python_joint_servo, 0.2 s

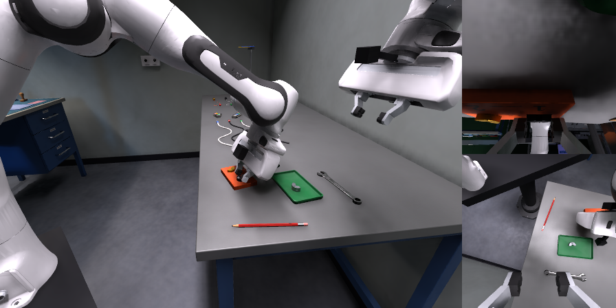R joints 8 29 8 72 15 103 40, 644 -153 255, -46 21 -86, 41 91 0, 41. L joints 12 38 14 91 -8 83 5, 595 132 30, -46 20 -86, -40 -92 0, 28. Camera 167 -242 366, 65 63 -43, 69 -72 -2
right.servo_j([0.134, 0.510, 0.133, 1.254, 0.268, 1.796, 0.694])
right.gripper.move(0.041)
left.servo_j([0.202, 0.663, 0.248, 1.587, -0.142, 1.440, 0.084])
left.gripper.move(0.028)

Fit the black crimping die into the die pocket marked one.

left.gripper.move(0.041)
